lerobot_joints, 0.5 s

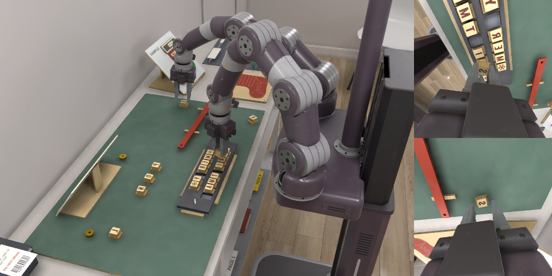R joints 17 55 16 52 2 54 -116, 590 -348 64, 7 1 -100, 99 13 7, 39. L joints -36 15 31 104 1 29 97, 338 -17 87, 0 -1 -100, 89 -46 1, 23. Torso joints 690. Base. Camera 21 1082 991, 25 -76 -60, -95 -30 -2
{"right_j1.pos": 17.2, "right_j2.pos": 54.8, "right_j3.pos": 15.6, "right_j4.pos": 52.2, "right_j5.pos": 1.7, "right_j6.pos": 53.8, "right_j7.pos": -115.5, "right_grip.pos": 41, "left_j1.pos": -36.2, "left_j2.pos": 15.2, "left_j3.pos": 31.4, "left_j4.pos": 104.4, "left_j5.pos": 1.4, "left_j6.pos": 28.5, "left_j7.pos": 97.3, "left_grip.pos": 24, "t1.pos": 690.1, "forward.pos": 0.0, "left.pos": 0.0, "turn_left.pos": 0.0}

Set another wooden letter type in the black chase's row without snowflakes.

{"right_j1.pos": 17.3, "right_j2.pos": 54.7, "right_j3.pos": 15.7, "right_j4.pos": 52.4, "right_j5.pos": 1.7, "right_j6.pos": 53.6, "right_j7.pos": -115.6, "right_grip.pos": 41, "left_j1.pos": -28.9, "left_j2.pos": 12.5, "left_j3.pos": 34.6, "left_j4.pos": 109.7, "left_j5.pos": 0.1, "left_j6.pos": 23.1, "left_j7.pos": 118.4, "left_grip.pos": 21, "t1.pos": 690.1, "forward.pos": 0.1, "left.pos": 0.0, "turn_left.pos": 0.0}
